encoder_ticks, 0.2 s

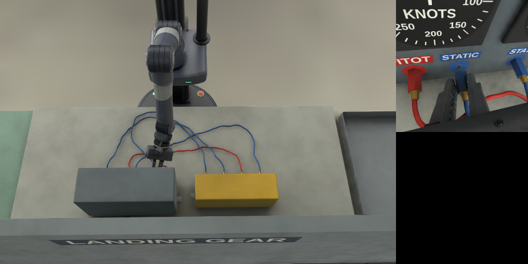R joints 1 60 97 25 -29 141, 626 -59 48, 74 -22 -63, 1 -94 34, 17. Torso joints 595. Base. Camera 1144 110 1547, -43 1 -90, 1 100 1
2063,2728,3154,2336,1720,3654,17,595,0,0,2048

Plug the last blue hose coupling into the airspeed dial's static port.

2064,2744,3110,2326,1725,3656,0,595,0,0,2048
